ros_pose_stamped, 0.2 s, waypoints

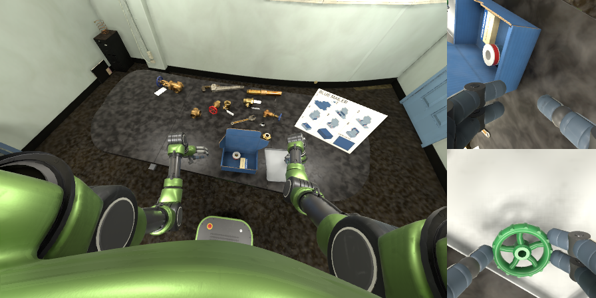R 561 -391 790, 6 -6 -100, 68 74 0, 51, tips 0 -35 145, 12 32 147, -12 34 146. L 513 180 877, 25 -68 -69, -24 65 -72, 30, tips 0 24 146, 12 -23 147, -12 -24 147. Base. Camera 101 8 1695, 50 6 -87, 13 -99 0
right_pose: {position: {x: 0.5608, y: -0.3911, z: 0.7903}, orientation: {x: 0.362, y: 0.931, z: -0.017, w: 0.040}}
right_gripper: {position: 0.0512}
right_thumb: {thumb_x: 0.0000, thumb_y: -0.0350, thumb_z: 0.1450}
right_index: {index_x: 0.0115, index_y: 0.0324, index_z: 0.1468}
right_middle: {middle_x: -0.0115, middle_y: 0.0343, middle_z: 0.1464}
left_pose: {position: {x: 0.5130, y: 0.1799, z: 0.8766}, orientation: {x: -0.160, y: 0.906, z: -0.385, w: 0.069}}
left_gripper: {position: 0.0302}
left_thumb: {thumb_x: 0.0000, thumb_y: 0.0240, thumb_z: 0.1457}
left_index: {index_x: 0.0115, index_y: -0.0230, index_z: 0.1468}
left_middle: {middle_x: -0.0115, middle_y: -0.0236, middle_z: 0.1472}
base: {forward: 0.0000, left: 0.0000, turn_left: 0.000}

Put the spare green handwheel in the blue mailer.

right_pose: {position: {x: 0.5596, y: -0.3812, z: 0.8403}, orientation: {x: 0.360, y: 0.932, z: -0.016, w: 0.040}}
right_gripper: {position: 0.0375}
right_thumb: {thumb_x: 0.0000, thumb_y: -0.0247, thumb_z: 0.1434}
right_index: {index_x: 0.0115, index_y: 0.0230, index_z: 0.1454}
right_middle: {middle_x: -0.0115, middle_y: 0.0253, middle_z: 0.1451}
left_pose: {position: {x: 0.5126, y: 0.1807, z: 0.8767}, orientation: {x: -0.160, y: 0.906, z: -0.385, w: 0.070}}
left_thumb: {thumb_x: 0.0000, thumb_y: 0.0240, thumb_z: 0.1458}
left_index: {index_x: 0.0115, index_y: -0.0229, index_z: 0.1469}
left_middle: {middle_x: -0.0115, middle_y: -0.0232, middle_z: 0.1463}
